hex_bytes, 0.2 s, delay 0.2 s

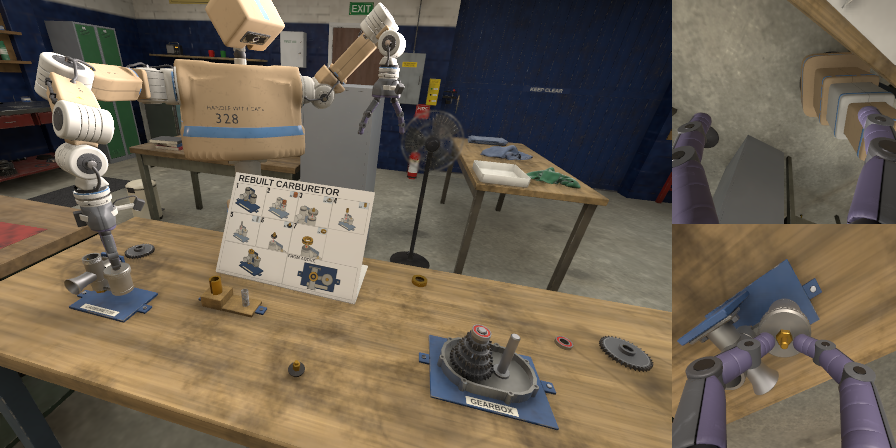R -489 413 592, 0 100 0, 66 0 -75, 15, tips 0 -16 146, 0 16 146. L 155 151 1005, 0 100 0, -93 0 -36, 126, tips 0 75 146, 0 -74 147. Base. Camera 544, 2 44 90, 100 -5 0

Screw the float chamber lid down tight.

8058078038127F92B1E12800800800800800800800800800800800800000800800800800800800800800800
